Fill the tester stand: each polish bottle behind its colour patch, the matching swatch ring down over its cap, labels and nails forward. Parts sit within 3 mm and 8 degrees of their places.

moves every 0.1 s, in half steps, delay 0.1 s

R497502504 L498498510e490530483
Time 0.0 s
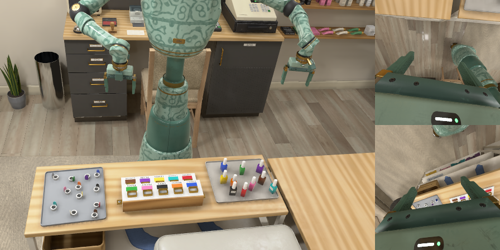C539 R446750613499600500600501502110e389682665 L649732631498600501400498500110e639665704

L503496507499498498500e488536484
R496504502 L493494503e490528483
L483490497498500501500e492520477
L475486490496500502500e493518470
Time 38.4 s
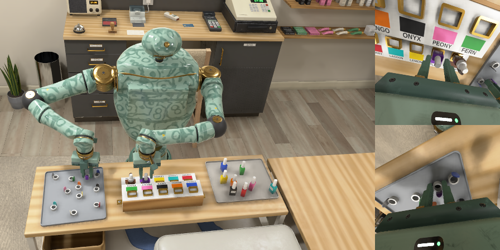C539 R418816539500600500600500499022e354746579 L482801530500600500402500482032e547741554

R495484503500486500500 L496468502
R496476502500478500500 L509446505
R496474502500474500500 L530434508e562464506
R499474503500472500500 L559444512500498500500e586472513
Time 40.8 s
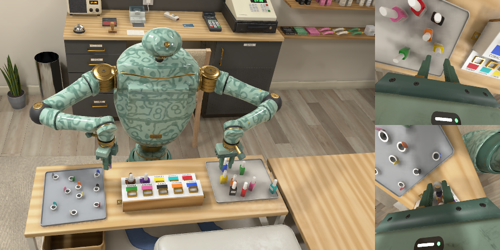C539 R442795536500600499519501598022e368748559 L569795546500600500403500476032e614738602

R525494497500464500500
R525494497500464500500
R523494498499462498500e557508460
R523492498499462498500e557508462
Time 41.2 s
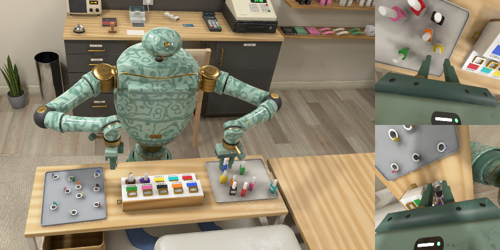C539 R448793535499600500492500600022e374748555 L569796547500600500403500476032e614738601

R523494498500462500500
R525494497500462500500
R525492497500464500500
R525492497500464500500
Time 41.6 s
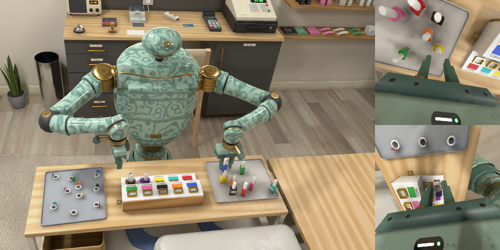C539 R454791534500600500463500593022e380750551 L569795547500600500403500476032e614738601

R523494498499462498500
R523492498499464498500
R523492498500464500500
R525494497500464500500e565504470
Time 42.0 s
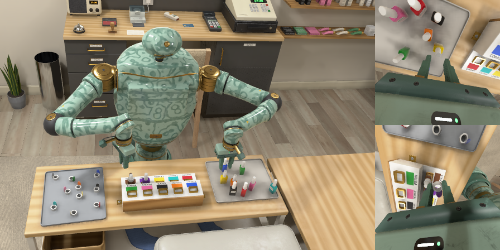C539 R460788533500600500439500580022e385750547 L569795547500600500403500476032e614738601

R525494497500464500500
R525494497500464500500
R526494499499464498500
R526496499499466498500
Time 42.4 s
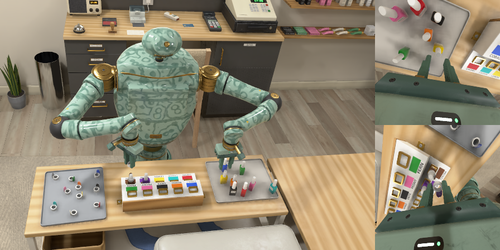C539 R466786532500600500420500560022e392751544 L569795546500600500403500476032e614738601

R525498497500466500500
R525498497500466500500
R526500499499468498500
R526502499499468498500e562496482
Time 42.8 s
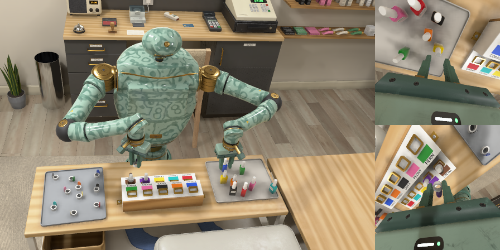C539 R472785532500600500407500537022e399752542 L569795546500600500403500476032e614738601

R525506497500468500500
R525510497500468500500
R522516499499468498500e558504491
R517520499497470499500e549506492
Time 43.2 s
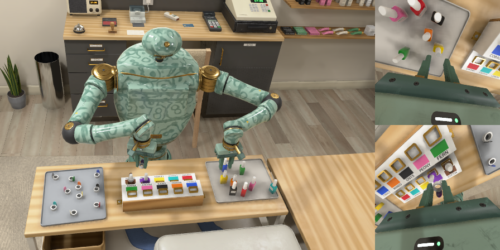C539 R479786531500600500401500514022e405754540 L569795547500600500403500476032e614738601

R511526499497470499500
R504528500500472500500
R500522500500476500500
R499514503499484498500
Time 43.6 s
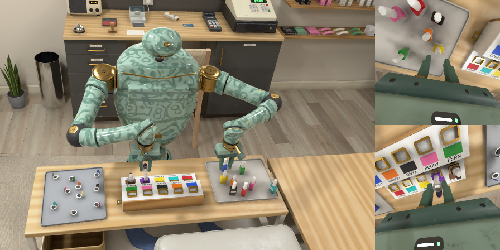C539 R482791530500600500400500492022e409758541 L569796546500600500403500476032e614738601

R497508504499492498500
R496504502500498500500
hold
hold
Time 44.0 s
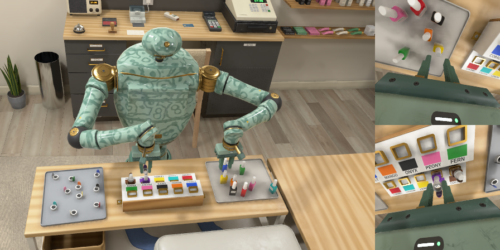C539 R482793530500600500401500484022e409760542 L569795547500600500403500476032e614738601

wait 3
R496500502 L494498501
hold
L495500503
L495500503
hold
hold
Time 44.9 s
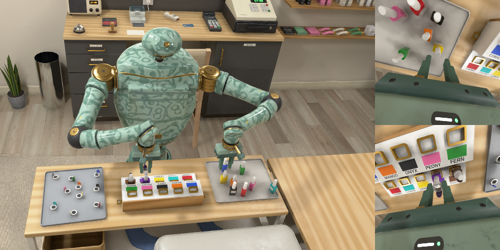C539 R482792530500600500401500484022e409760542 L568795547500600500403500476032e614738601

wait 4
R501506502500502500500 L499506494
R503510501 L502514486
R500518500500502500500 L501528488
R497526499 L498536496
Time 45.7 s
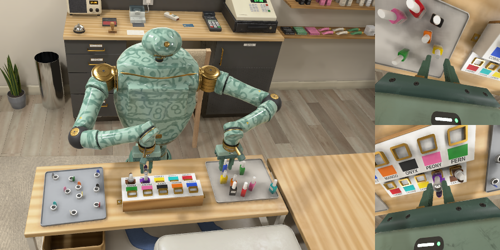C539 R483793530500600500401500485022e410760542 L569797545500600500403500476032e613739600

R496538502 L496528502
R496544502 L496518502
R496534502e536530510
R498520501
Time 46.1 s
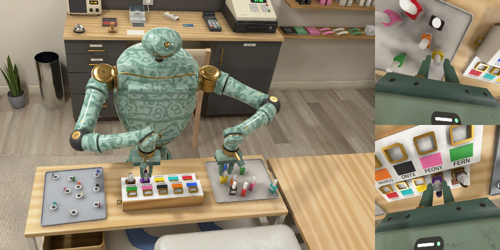C539 R483801530500600500401500485022e410766544 L569803544500600500403500476032e613742600

R499510503
hold
R496502502 L495500503
R496502502500500500512 L495500503500498500468
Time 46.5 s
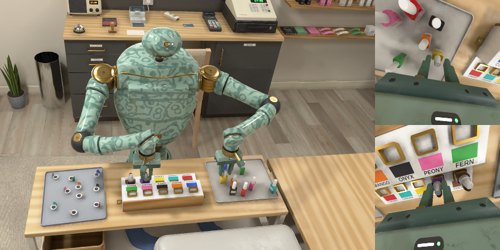C539 R483803530500600500401500485022e411769546 L569803544500600500403500476032e613742600

hold
R496500502
hold
R496498502 L495496503
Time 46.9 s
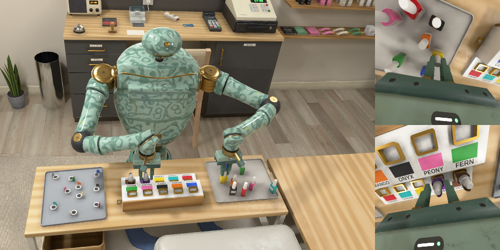C539 R483803530500600500401500485034e411769546 L569803544500600500403500475014e613742600

R496478502499502498500 L490474502
R495454503499506498500 L479450499
R485436500502518499500 L451438494502502499500
R471432496502528499500 L422436490
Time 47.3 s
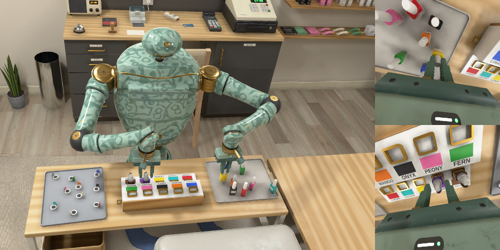C539 R483798530500600499401500487034e410765544 L568798544500600499403500475014e613739599

R446450488502534499500 L401448487
R424476480500536500500e468468497 L391462485500502500500
R415498478500538500500e461488507 L387472484
R415510478502536499500e462496513 L387476484498502501500
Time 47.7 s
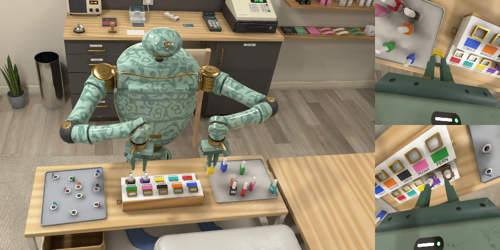C539 R473787527500600499401500511034e400753542 L549787541501600500403501476014e604733584

R415518478502536499500e463500515 L387480484
R416522480500536500500e466502516 L387482484501502502500
R415522478500536500500e470502516 L387488484501504502500
R415522478500536500500e473500517 L387498484
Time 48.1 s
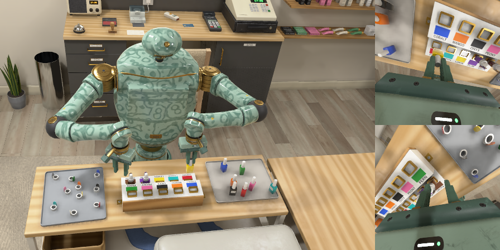C539 R455790522500600500407500538034e385754549 L526782538501600501403501478014e587728568

R416524480500536500500e475502518 L391518485
R417522479500536500500 L400540485498502501500
R416522477500534500500 L429558489
R416524477500536500500 L459566493
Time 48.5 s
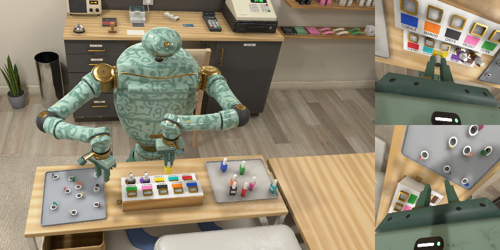C539 R438794517500600500421500561034e373755557 L503785534501600501402501479014e567729558

R417530479500536500500 L481554498e514558507
R423536481500536500500 L494534501e527542510
R436544486499536498500 L498516501
R454550491499534498500 L498506501500502500500
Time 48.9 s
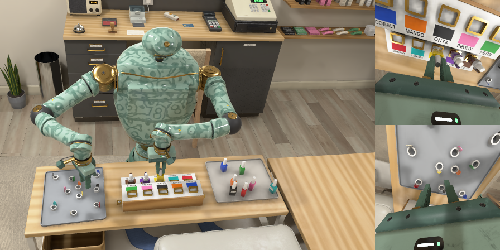C539 R421799512500600500440500580034e366755565 L497796534500600500402500480014e562738557

R473540495500530500500
R488528499500526500500
R496514502500516500500
hold
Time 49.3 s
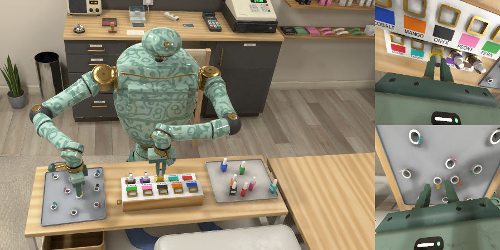C539 R415807510500600500460500591034e364757568 L497796533500600500402500480014e562738557

hold
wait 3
R497506504 L498502501
hold
R496506502
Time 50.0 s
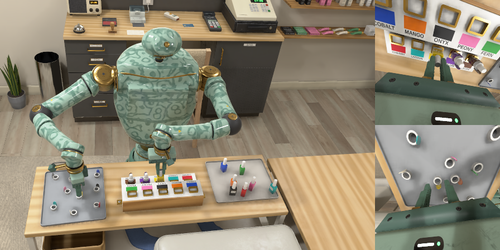C539 R415808510500600500462500592034e364757568 L498796533500600500402500480014e562738557

L498500501
hold
hold
R496510502500502500500 L496504502500498500500
R494520501 L496508500500496500500
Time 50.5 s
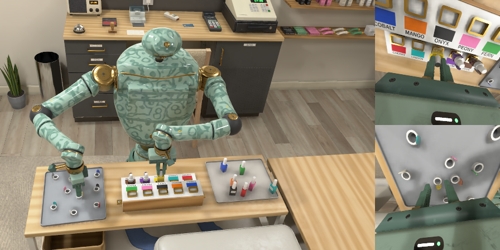C539 R415808510500600500462500592034e364757568 L498796533500600500402500480014e563739557

R495532503 L496512500
R496538502 L496514502
R496532502 L496516502
R496520502 L498516501
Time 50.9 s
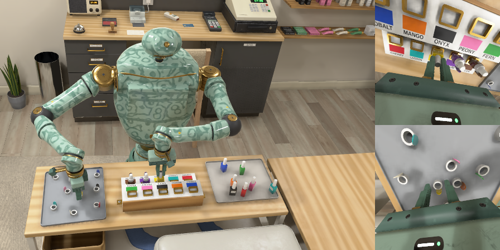C539 R414814510500600500462500593034e365759568 L498799533500600500402500479014e562740557

R497510504 L498512501
L498506501
hold
hold
R498504501499502498466 L496502502500500500518
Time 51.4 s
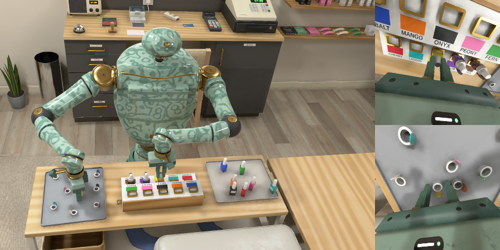C539 R414815510500600500462500593034e365760569 L498801533500600500402500479014e563742557

hold
R496504502500500500500
hold
R497500504500498500500 L496496502
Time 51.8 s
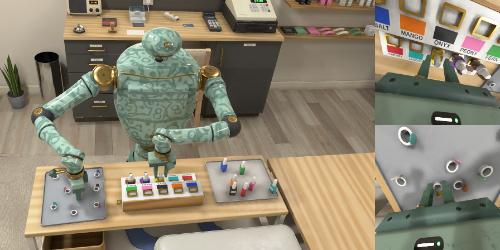C539 R414815510500600500463500593022e365760569 L498801533500600500402500479032e563742557

R500482504500490500500 L496476502
R507458506500480500500 L500452500500502500500
R527440510502474499500 L521432501500508500500
R548434517502468499500 L546426503500512500500
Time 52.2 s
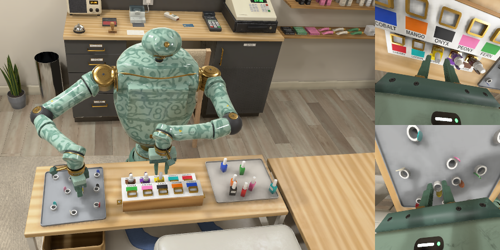C539 R416809511500600499454500589022e364758568 L499794533500600500402500480032e563738557

R570440522500466500500 L572444504500516500500
R583454525500466500500 L593468505500520500500e601504546
R590466527502466499500 L605488506499522498500e609522557
R592472527502466499500 L606500505501526497500
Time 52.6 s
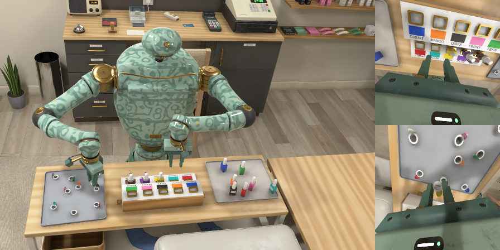C539 R432796515500600499433500574022e369755561 L516783533499600500400499493032e576731562

R592476527501464497500e588496433 L606504505502530499500
R592480527499464498500e594498436 L606506505502530499500
R595482528500464500500e601492437 L608506505501532497500
R595482528500466500500e607486441 L609506506499534498500
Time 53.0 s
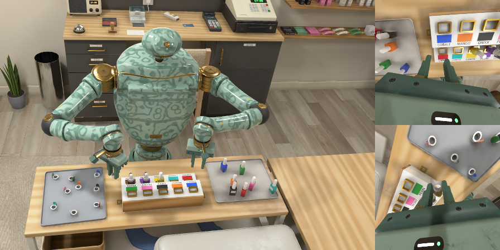C539 R453791520500600499416500554022e381754551 L539784534499600500401499514032e594735573

R595482528502466499500e612484447 L609506506499536498500
R595480528501464497500e616484455 L608504505501536497500
R594480527499464498500e621486461 L606504505501536497500
R595484528499464498500 L606504505499536498500
